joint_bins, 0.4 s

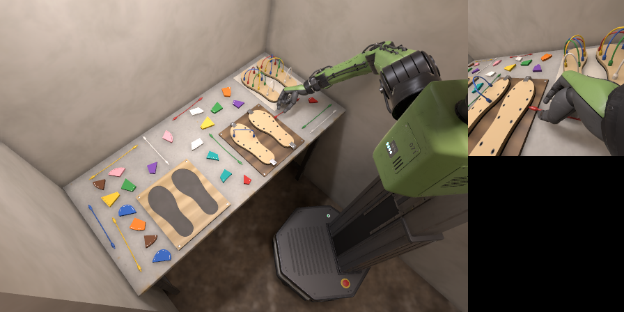R joints -40 51 59 32 119, 232 -529 42, 47 57 -68, 67 -73 -15, 9, tips 15 30 125, 15 64 126, 7 44 74, -10 41 66. Torso joints 847. Base. Camera 537 302 1105, -5 -49 -87, -100 8 1

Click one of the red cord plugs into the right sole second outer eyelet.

140 117 125 120 113 18 128 129 128 128 127 128 128 128 128 128 128 128 128 128 128 128
